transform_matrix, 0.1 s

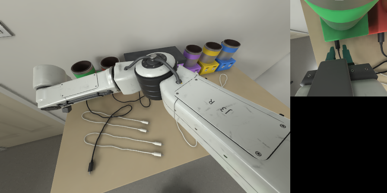R 896 419 66, 38 1 -93, 2 -100 0, 26. Base. Head -14 54. Camera 513 177 496, 56 -15 -81, -25 -97 0
matrix: 0.926 0.023 0.377 0.896 0.021 -1.000 0.009 0.419 0.377 -0.001 -0.926 0.066; gripper: 0.026
base: 0.000 0.000 0.000
head: -0.252 0.949

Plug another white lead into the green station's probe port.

matrix: 0.918 0.136 0.373 0.869 0.126 -0.991 0.052 0.395 0.377 -0.001 -0.926 0.089; gripper: 0.023
head: -0.254 0.950
